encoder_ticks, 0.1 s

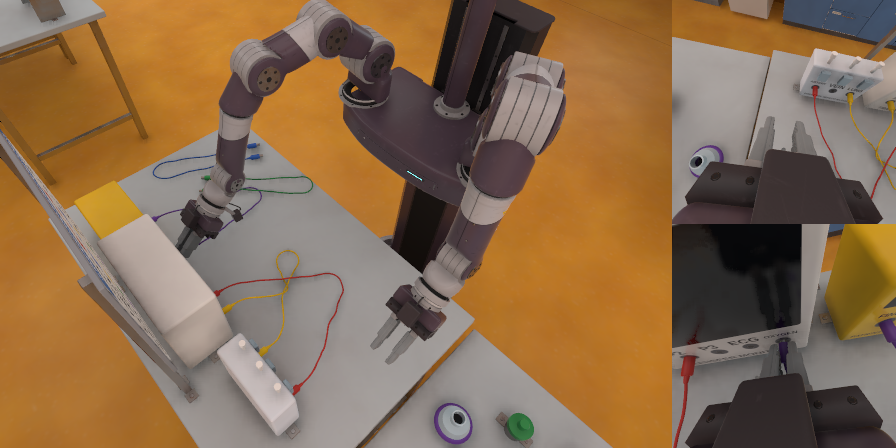R joints 8 51 38 73 -11 -30 5, 621 -242 71, 74 0 -67, -1 -100 0, 13. L joints 22 20 39 115 -25 -42 3, 472 291 185, 74 0 -68, 0 -100 0, 28. Torso joints 778. Base. Camera 745 424 966, -42 -42 -80, -73 68 2
2135,2631,2481,2877,1925,1702,2101,13,2303,2275,2492,3361,1764,1568,2087,28,778,0,0,2048

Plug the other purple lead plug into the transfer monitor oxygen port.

2133,2648,2470,2856,1925,1711,2104,0,2302,2276,2491,3359,1765,1570,2088,28,777,0,0,2048
